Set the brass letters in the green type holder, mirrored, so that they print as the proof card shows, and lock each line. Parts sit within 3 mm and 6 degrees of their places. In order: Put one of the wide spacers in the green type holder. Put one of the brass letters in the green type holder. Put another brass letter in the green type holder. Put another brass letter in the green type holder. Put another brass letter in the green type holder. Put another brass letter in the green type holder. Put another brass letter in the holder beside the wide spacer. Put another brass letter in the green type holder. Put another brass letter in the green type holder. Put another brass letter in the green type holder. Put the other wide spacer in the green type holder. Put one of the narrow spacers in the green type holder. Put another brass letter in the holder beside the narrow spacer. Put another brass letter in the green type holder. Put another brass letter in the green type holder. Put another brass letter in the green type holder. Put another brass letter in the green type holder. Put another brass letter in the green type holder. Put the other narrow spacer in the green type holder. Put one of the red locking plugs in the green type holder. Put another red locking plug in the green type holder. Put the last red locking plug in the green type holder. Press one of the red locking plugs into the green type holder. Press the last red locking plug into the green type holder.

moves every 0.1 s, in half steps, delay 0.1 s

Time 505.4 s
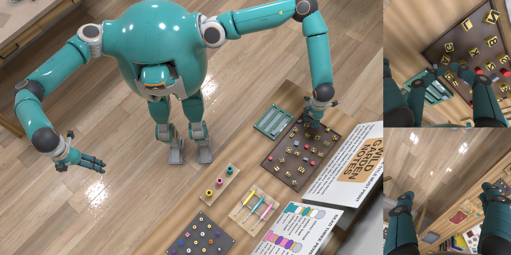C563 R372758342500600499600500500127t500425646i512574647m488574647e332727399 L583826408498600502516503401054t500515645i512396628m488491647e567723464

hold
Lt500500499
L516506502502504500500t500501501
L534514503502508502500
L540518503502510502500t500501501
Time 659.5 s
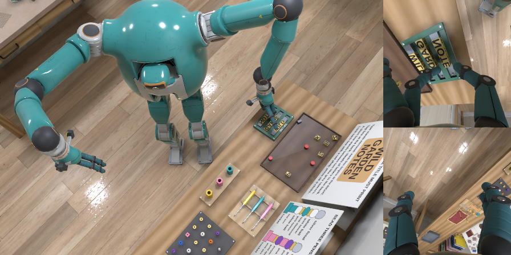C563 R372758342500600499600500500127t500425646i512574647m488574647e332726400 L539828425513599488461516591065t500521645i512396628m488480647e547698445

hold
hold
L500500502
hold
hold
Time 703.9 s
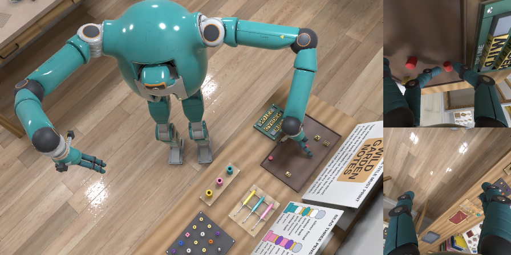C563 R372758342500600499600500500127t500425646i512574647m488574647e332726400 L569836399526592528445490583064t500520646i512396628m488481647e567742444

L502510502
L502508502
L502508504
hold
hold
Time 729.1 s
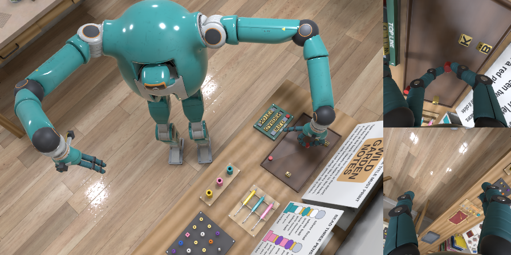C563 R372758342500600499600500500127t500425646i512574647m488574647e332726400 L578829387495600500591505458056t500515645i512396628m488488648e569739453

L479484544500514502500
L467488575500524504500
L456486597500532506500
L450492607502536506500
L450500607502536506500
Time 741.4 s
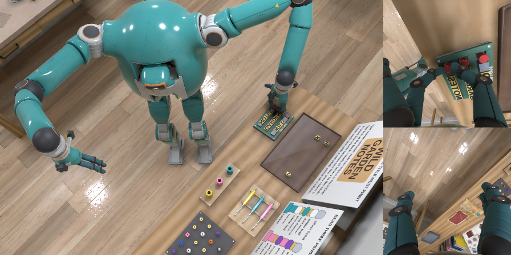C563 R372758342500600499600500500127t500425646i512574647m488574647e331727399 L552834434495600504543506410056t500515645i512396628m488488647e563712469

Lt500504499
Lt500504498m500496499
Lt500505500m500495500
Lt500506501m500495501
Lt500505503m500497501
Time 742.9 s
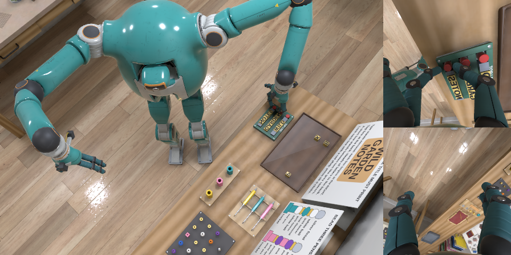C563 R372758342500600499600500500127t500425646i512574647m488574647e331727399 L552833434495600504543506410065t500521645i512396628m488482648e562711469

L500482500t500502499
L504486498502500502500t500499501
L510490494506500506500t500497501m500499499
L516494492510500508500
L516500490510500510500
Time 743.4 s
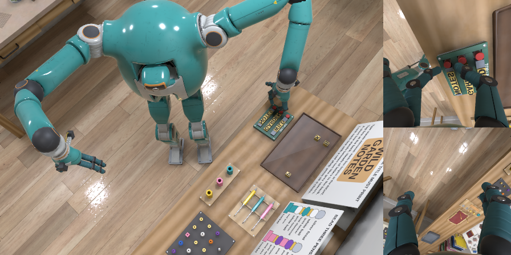C563 R372758342500600499600500500127t500425646i512574647m488574647e331727399 L553829433493599507543509410066t500522645i512396628m488481647e562710470

L512504492508500508500
L506506496504500504500
L502508498
L502510500
L502508500
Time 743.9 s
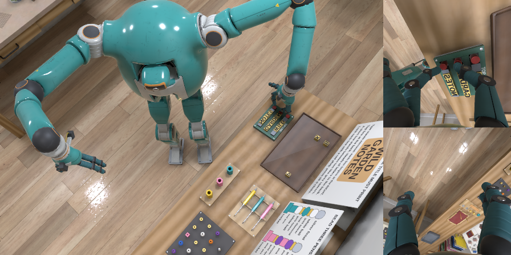C563 R372758342500600499600500500127t500425646i512574647m488574647e331727399 L555830432488599512542516411065t500521645i512396628m488481647e563713469

Lt500500501
hold
hold
hold
L500496502
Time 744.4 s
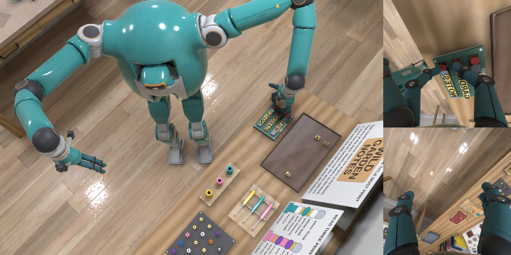C563 R372758342500600499600500500127t500425646i512574647m488574647e331727399 L555831431488599511542515411064t500520645i512396628m488481647e563713469

L502488500
L512486488t500501500
L524492478
L528500474
L528504476
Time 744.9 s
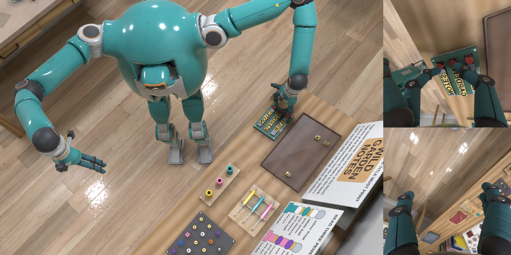C563 R372758342500600499600500500127t500425646i512574647m488574647e331727399 L558829428488599512542516411065t500521646i512396628m488481647e564714468

L518508486
L506510496
L500510500
L502508500
Lt500499500
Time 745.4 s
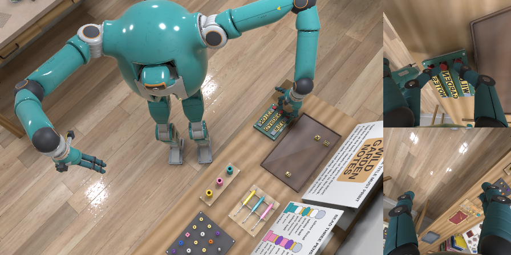C563 R372758342500600499600500500127t500425646i512574647m488574647e331727399 L561831426488599512542516411065t500521645i512396628m488481647e565717467

L500504500
hold
Lt500501500
L500502502t500502500
L500496502t500503500
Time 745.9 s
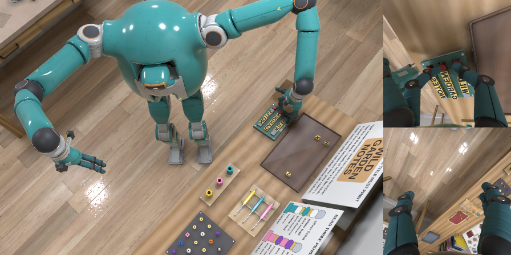C563 R372758342500600499600500500127t500425646i512574647m488574647e331727399 L561831425488599511542515411063t500519645i512396628m488481647e565717467

L496488506t500504500
L474488522t500502501
L451492543t500500501
L439498553
L443502551t500499500
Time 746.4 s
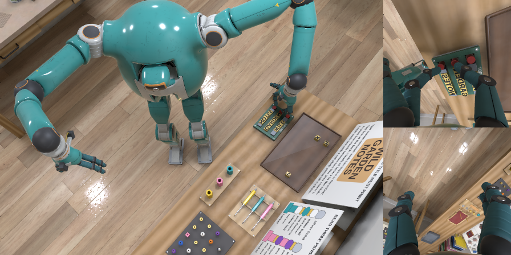C563 R372758342500600499600500500127t500425646i512574647m488574647e331727399 L553829433488599511542515411066t500522646i512396628m488481647e562711470

L467506533t500499500
L488508510
L500510500
L502510498
hold
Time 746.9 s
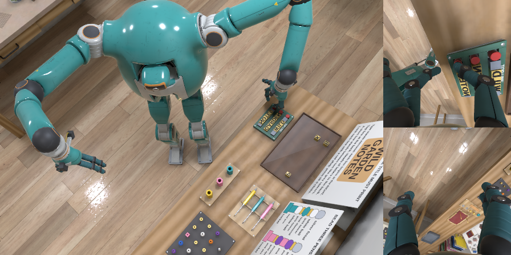C563 R372758342500600499600500500127t500425646i512574647m488574647e331727399 L549831437488599511542516411064t500520645i512396628m488481647e562710470

hold
Lt500501500
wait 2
L500498500t500501500
L500490500
L502474500
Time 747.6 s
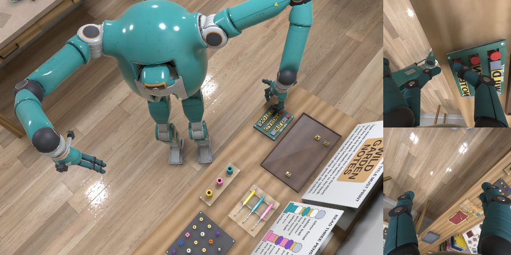C563 R372758342500600499600500500127t500425646i512574647m488574647e331727399 L548831437488599512542516411065t500520645i512396628m488481647e561709470

L500466500
L500476500t500500501
hold
hold
hold
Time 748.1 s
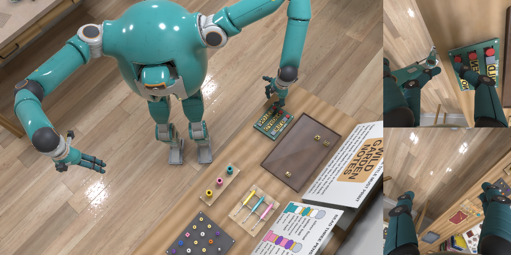C563 R372758342500600499600500500127t500425646i512574647m488574647e331727399 L549826437488599512542516411065t500521646i512396628m488481647e559706472

L504488492498500498500t500516500i500526516m500483500
L508472480496500494500t500526500i500555520m500474500
L513454468492500492500t500531500i500542515m500469500
L519442460490500490500t500529499i500516503m500471499
L521440460490500488500t500527499i500490499m500472499
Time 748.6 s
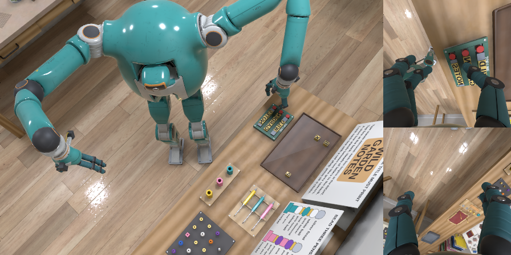C563 R372758342500600499600500500127t500425646i512574647m488574647e331727399 L550820433492599508543511410078t500544646i512440647m488458647e557702473

L519446464490500490500t500521499i500485499m500478499e484480522
L514462474492500494500i500489500
L508476484496500496500
L504490492t500503500
Lt500501500
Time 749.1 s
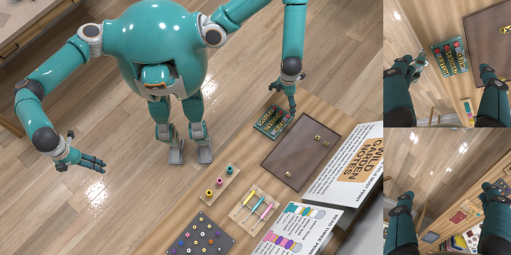C563 R372758342500600499600500500127t500425646i512574647m488574647e332726400 L555807425499600501543501410126t500574645i512426646m488426646e553697478

hold
hold
hold
hold
hold
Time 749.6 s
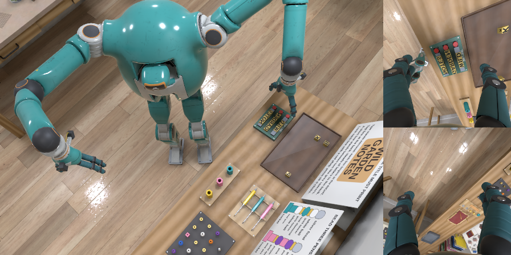C563 R372758342500600499600500500127t500425646i512574647m488574647e332726400 L555807424499600501543501410126t500575646i512426647m488426646e553697478

hold
hold
hold
hold
hold
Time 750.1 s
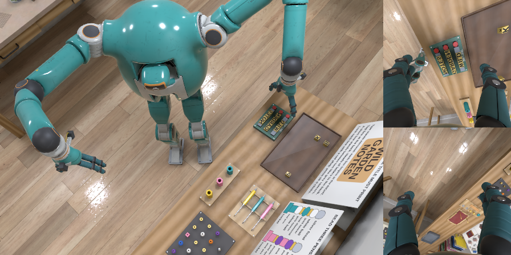C563 R372758342500600499600500500127t500425646i512574647m488574647e332726400 L555807424499600501543501410126t500575646i512426647m488426646e553697478

done
